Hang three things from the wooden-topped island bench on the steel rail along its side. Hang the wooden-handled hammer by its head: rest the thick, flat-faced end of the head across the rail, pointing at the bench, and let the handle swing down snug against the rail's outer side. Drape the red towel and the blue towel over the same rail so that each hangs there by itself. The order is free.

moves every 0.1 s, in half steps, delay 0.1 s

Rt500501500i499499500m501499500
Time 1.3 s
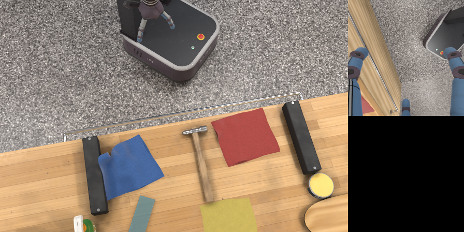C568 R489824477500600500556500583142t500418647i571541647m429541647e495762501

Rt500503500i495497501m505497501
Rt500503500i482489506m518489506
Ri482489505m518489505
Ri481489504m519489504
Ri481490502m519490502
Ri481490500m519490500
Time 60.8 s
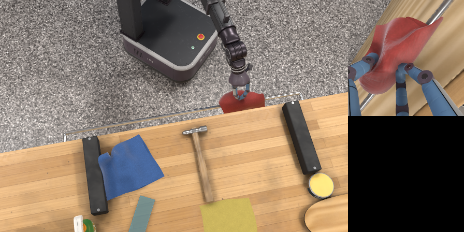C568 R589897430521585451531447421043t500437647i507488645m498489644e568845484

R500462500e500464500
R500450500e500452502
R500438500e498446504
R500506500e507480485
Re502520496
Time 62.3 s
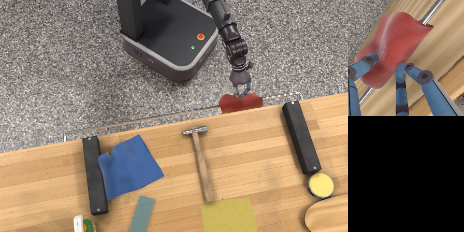C568 R589893430521585451531447421043t500437647i507488645m498489644e568841484

hold
hold
hold
hold
hold
hold
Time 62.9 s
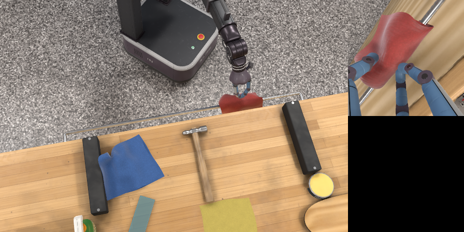C568 R589893430521585451531447421043t500437647i507488645m498489644e568841484

R500496500
R500486500e500488500
R500474500e500474500
R500460500e500460500
R500448500e498452502
R500436500e497446506
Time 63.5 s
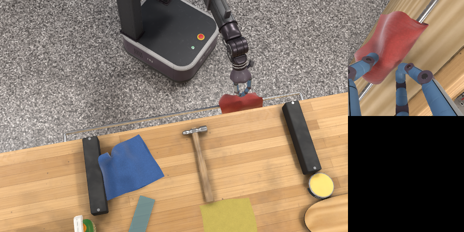C568 R589889430521585451531447421043t500437647i507488645m498489644e568838484

R500430500e497444508
R500432500e497444506
R500432500e498444504
R500434500e498444502
R500436500e500444502
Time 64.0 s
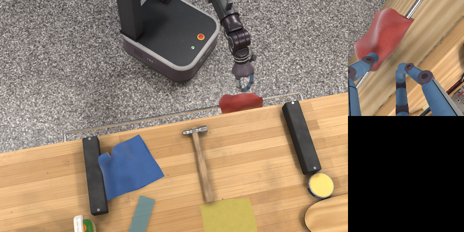C568 R589876430522584449531445422043t500437647i507488645m498489644e568825485

R500434500e500444502
R500436500e500444500
R500436500e500444500
R500436500e500444500
R500436500e500444500
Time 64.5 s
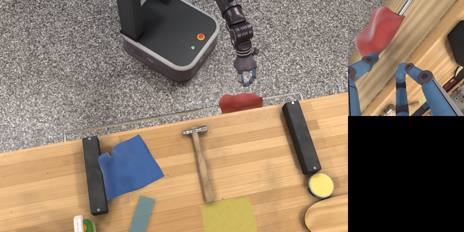C568 R589862430521584450531445422043t500437647i507488645m498489644e568810485

R500436500e500444502
R500436500e500444502
R500436500e500444502
R500442500e502444498
R500452500e503448494
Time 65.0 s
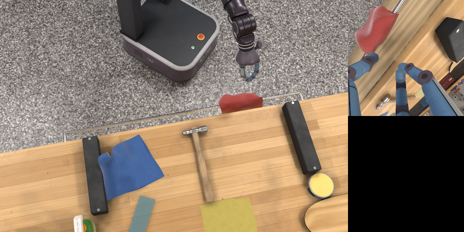C568 R589849430521584450531445422043t500437647i507488645m498489644e568798485

R500466500e501462494
hold
hold
hold
R500502498500502500500
R493504487504508498500
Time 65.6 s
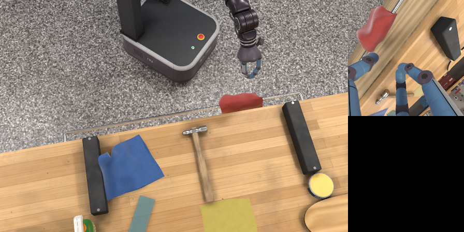C568 R589845430521585451531447421043t500437647i507488645m498489644e568793484

R485508469510518495500
R471512447517532490500
R459516430523544488500
R445520409529558483500
R432522394533570483500
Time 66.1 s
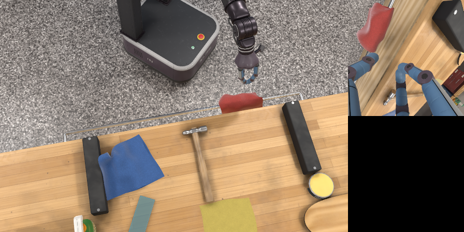C568 R583848421517588456512454412043t500437647i507488645m498489644e565793470

R421522385534578483500
R415520386533582483500
R411518390531584485500
R407516392531584487500
R403514395531584489500
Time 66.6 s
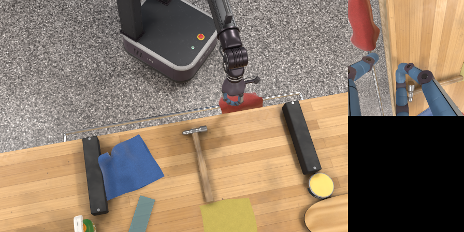C568 R566852398508596472454478414043t500437647i507488645m498489644e555793437

R399510395529582491500
R396508400527584493500
R394506406526582498500
R404506417524574498500
R415504430520564500500
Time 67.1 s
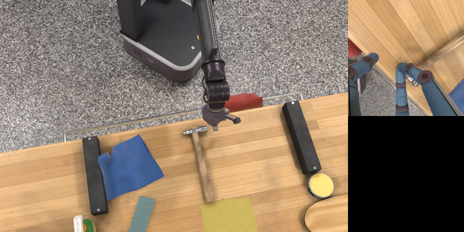C568 R543854377502600490411497455043t500437647i507488645m498489644e539793405

R435500448514548501500
R450500465510536501500
R472500483
R485500493502510500500
hold
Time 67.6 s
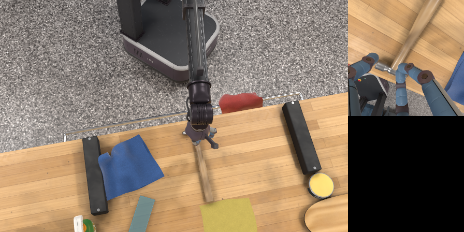C568 R531855368500600499401500483043t500437647i507488645m498489644e530793394

hold
hold
hold
R499500506504498502500
R497500512506496501500
R497500512506498501500
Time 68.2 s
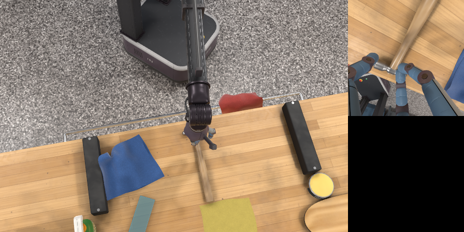C568 R531855369500600501401500483043t500437647i507488645m498489644e530793393

hold
R498500504502500500500
hold
hold
hold
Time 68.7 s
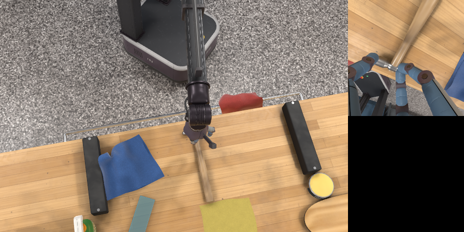C568 R530855370500600503402500483043t500437647i507488645m498489644e530793393

hold
Rt500513500i500512502m500512502
hold
Ri500512501m499511501
Ri501510501m496507501
Ri500506499m495504500
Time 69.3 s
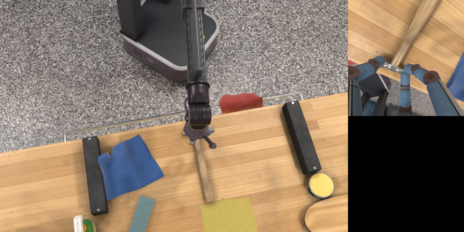C568 R530855370500600503402500483027t500449647i509500648m496501646e530793393

Ri499503498
hold
Rm499501500
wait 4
R500508500e502510500
R500524500e502524500
R500546500e502540500
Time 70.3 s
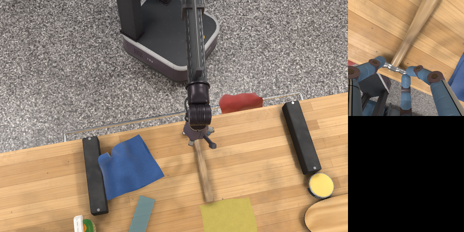C568 R530855370500600503402500483031t500450647i508505646m491505646e530795393

R500562500e502552500
R500570500e502556500
R500570500e502556500
R500568500e502556500
R500560500e502556498
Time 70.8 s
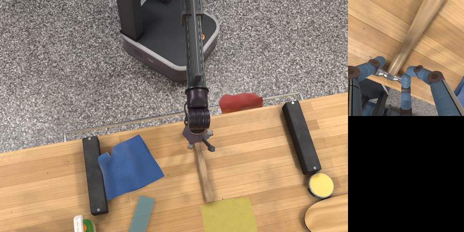C568 R530867370500600503402500483031t500450647i508505646m491505646e530807393

R500544500e502544498
hold
hold
hold
Rt500502500i498499500m502499500
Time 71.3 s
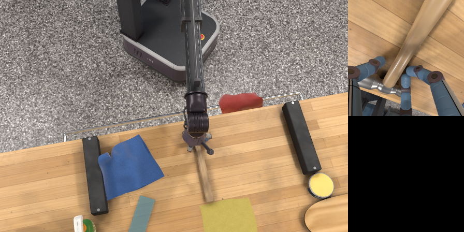C568 R530874370500600503402500483031t500450647i508505646m491505646e530812393

Rt500505500i496498500m504498500
hold
Rt500505500i496498500m504498500
Rt500505500
Rt500505500
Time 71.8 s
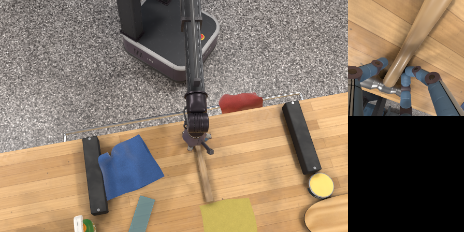C568 R530874370500600503402500483024t500455647i507503647m493503648e530812393

Rt500505500
Rt500505500
Rt500505500
Rt500506500
Rt500504499i494498497m507497497
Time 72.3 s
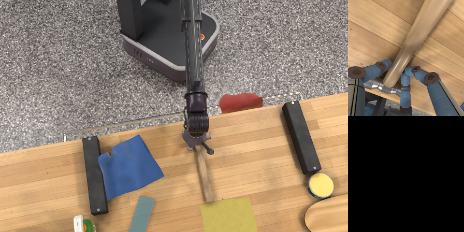C568 R530874370500600503402500483018t500463647i506503648m493503648e530812393

Rt500512496i483491489m518491488
Rt500521492i472485477m528485477
R500500500t500528487i465482466m535481466
Rt500527488i466483467m534482467
Rt500527488i465483467m535482467
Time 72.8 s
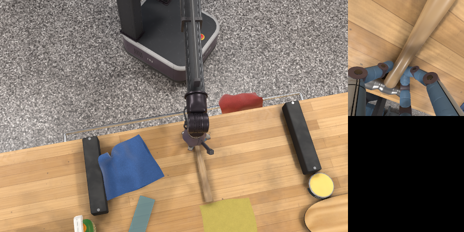C568 R530874370500600503402500483012t500467645i505500646m495501647e530812393

Ri465483468
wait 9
R500494500
R500482500e500482500
R500466500e500466500
R500454502e500456500
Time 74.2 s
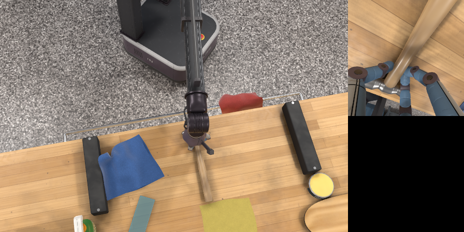C568 R530873370499600503402500483012t500467645i505500647m495501647e530811393

R500452502e500456500
R500468502
R500484500
hold
hold
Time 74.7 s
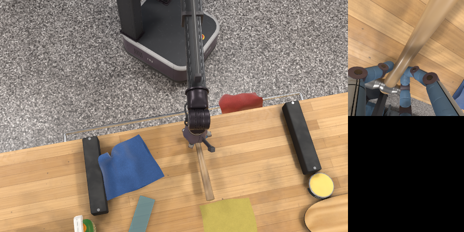C568 R530865370499600503402500483012t500467645i505500647m495501647e530804393

R498500502498502496500
R497498506495504492500
R495498513492508485500
R494496519488512481500
R491494529487518473500
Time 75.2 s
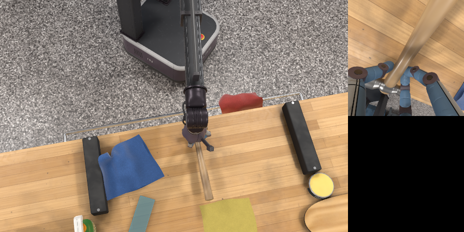C568 R530865371505600500401504485012t500467645i505500647m495501647e526804397

R488490541487524469500
R485486554493526467500
R486484564497528464500
R484482568503528464500
R484478568507528463500
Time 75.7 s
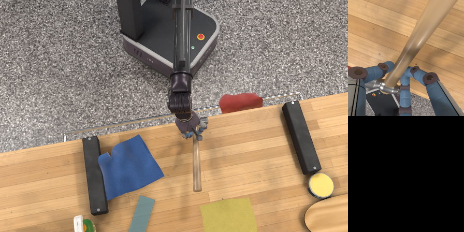C568 R528863381526596490404526502012t500467645i505500647m495501647e512804414

R484476564509528465500
R484472562509528465500
R484470560511528465500
R484468562511528465500
R486466560513528465500
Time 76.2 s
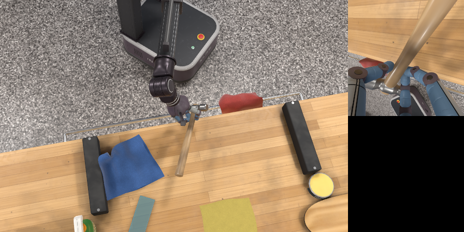C568 R526858394548587488416549524012t500467645i505501647m495501647e498804428

R488464559513528467500
R488462559513526465500
R488460563513526465500
R488458567515526464500
R489456571515526464500
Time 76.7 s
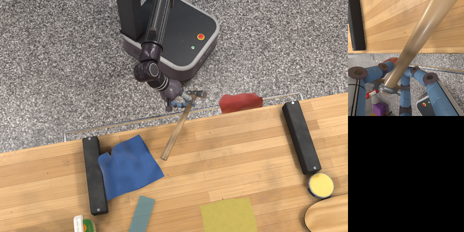C568 R523850407565574483438565544012t500468645i505501647m495501647e487804444

R489454575517524464500t500526489
R489454577517524466500
R492454579519524466500
R492452579519522466500i465482467
R495450573521520464500
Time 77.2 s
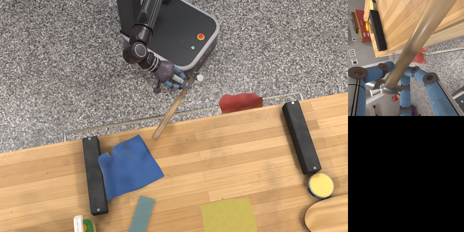C568 R522841422577560479463570561012t500468645i505501647m495501647e481804459

R494450567521520464500
R497448557523518464500
R498446546523516464500
R499444534523512464500
R500444522522508462500
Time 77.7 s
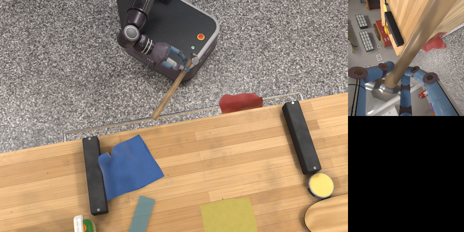C568 R521830435587542475491565575012t500468645i505501647m495501647e476804475

R500442518525504463500
R498442516527502463500
R498440516527500463500
R498442518527498463500
R498442518527494463500
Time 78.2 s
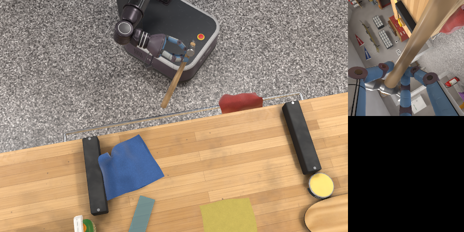C568 R521816440595519477511548587012t500468645i505501647m495501647e471804478

R496444518527490465500
R495448515525488469500
R495456513522490476500
R495466509516492482500
R497474506513492487500
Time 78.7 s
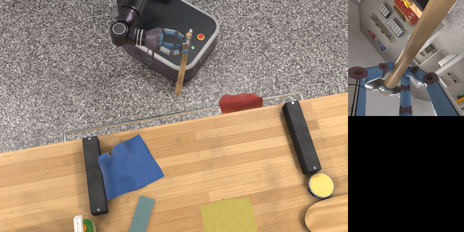C568 R521805444599500485514527595012t500468645i505501647m495501647e469804476

hold
R500492502
hold
hold
hold
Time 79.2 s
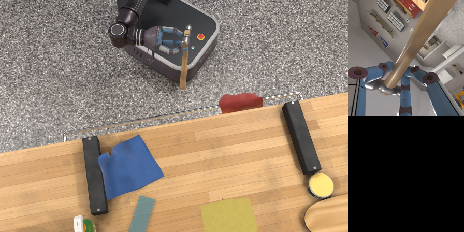C568 R520802444599496488512522597012t500468645i505501647m495501647e468804475

hold
R500502500
R500508500e500508500
R500516500498500500500e500518500
R500526500e500530500
